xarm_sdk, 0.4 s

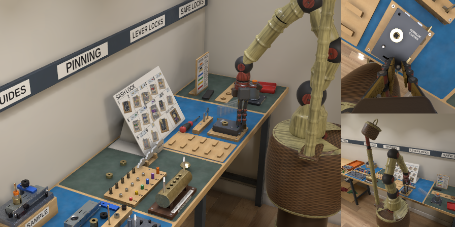R 345 19 67, 0 0 -100, 60 -80 0, 17. Base. Camera -401 2091 1137, 43 -79 -43, -88 -48 0
arm.set_servo_cartesian([345.3, 18.7, 66.9, -180.0, -0.1, 37.2])
arm.set_gripper_position(111)
base.move(0.0, 0.0, 0.0)

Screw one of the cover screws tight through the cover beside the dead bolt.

arm.set_servo_cartesian([339.8, 21.6, 66.6, -179.9, 0.0, 93.4])
base.move(0.0, 0.2, 0.0)
